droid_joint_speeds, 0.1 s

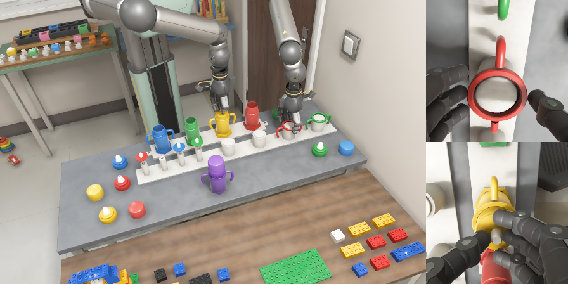R joints 100 6 -118 100 -62 7 20, 449 5 142, -4 -1 -100, -95 30 3, 11, tips 0 -16 145, 23 5 145, 0 13 147, -23 1 145. L joints 90 16 -126 59 -58 17 -63, 648 192 75, 1 0 -100, 93 -36 0, 62, tips 0 42 145, 23 -37 147, 0 -38 147, -23 -36 147. Torso joints 824. Base. Camera 1294 -616 933, -61 41 -68, 61 79 -7

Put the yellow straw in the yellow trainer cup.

[0.00, 0.00, 0.00, -0.01, 0.00, 0.00, 0.00, 0.83, 0.000, -0.032, 0.000, 0.000, 0.065, 0.010, 0.000, 0.033, 0.000, 0.000, 0.067, 0.010, -0.01, 0.00, 0.00, 0.00, 0.01, -0.01, 0.00, 0.61, 0.000, -0.033, 0.000, 0.000, -0.036, 0.000, 0.000, -0.028, 0.000, 0.000, -0.035, 0.000, 0.000, 0.000, 0.000, 0.00]
